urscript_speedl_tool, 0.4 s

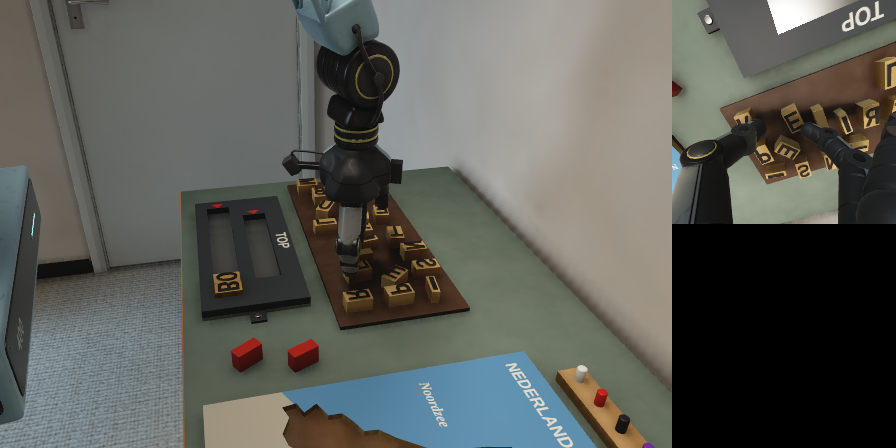R 32 470 746, 1 100 4, 17 -4 98, 43, tips 0 -35 176, 30 124 158, 0 32 178, -30 125 157. Camera 536, 0 50 87, 100 -1 0

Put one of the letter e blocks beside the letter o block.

speedl(in_tool([-0.116, 0.036, 0.016, -0.02, -0.03, 0.95]), a=5)
rq_move(183)
set_thumb([0.000, 0.000, 0.000])
set_index([0.000, 0.000, 0.000])
set_middle([0.000, 0.000, 0.000])
set_ring([0.000, 0.000, 0.000])
